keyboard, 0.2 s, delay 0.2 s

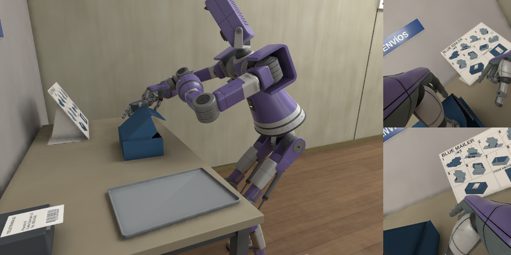R -306 326 1310, 7 53 -85, -100 -2 -9, 71, tips 15 -12 123, 15 105 124, 7 44 75, -10 40 66. L -210 249 1226, -40 91 -6, 90 41 14, 32, tips 15 -14 125, 15 -79 125, 6 -43 74, -10 -40 66. Base. Camera 1230, 0 29 96, 100 1 0

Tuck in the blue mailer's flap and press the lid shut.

R> a11 f6 s11 i3 q8 j1 L> thumb 0 0 -1
